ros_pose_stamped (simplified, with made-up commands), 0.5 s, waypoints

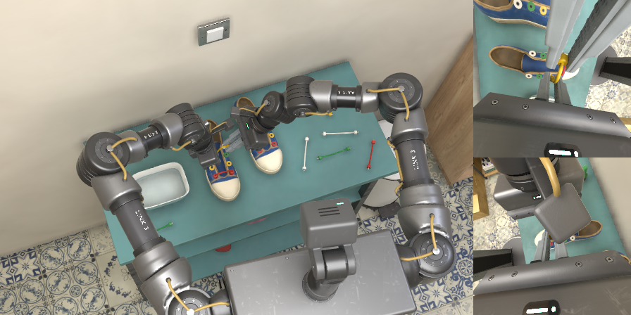R 533 63 999, -2 61 -79, 100 4 0, 10. L 531 104 941, 0 -28 -96, -100 -4 1, 10. Base. Camera -175 261 2674, 37 -11 -92, -23 -97 3
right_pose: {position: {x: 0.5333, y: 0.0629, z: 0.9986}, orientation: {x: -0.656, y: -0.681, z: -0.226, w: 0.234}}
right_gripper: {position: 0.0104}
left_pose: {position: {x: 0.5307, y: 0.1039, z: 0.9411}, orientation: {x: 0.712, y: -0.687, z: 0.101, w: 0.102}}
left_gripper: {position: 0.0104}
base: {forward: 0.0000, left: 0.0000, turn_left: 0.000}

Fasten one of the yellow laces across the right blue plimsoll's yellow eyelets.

right_pose: {position: {x: 0.5333, y: 0.0621, z: 0.9693}, orientation: {x: -0.652, y: -0.670, z: -0.245, w: 0.255}}
right_gripper: {position: 0.0003}
left_pose: {position: {x: 0.5303, y: 0.1067, z: 0.9615}, orientation: {x: 0.704, y: -0.680, z: 0.145, w: 0.144}}
left_gripper: {position: 0.0000}
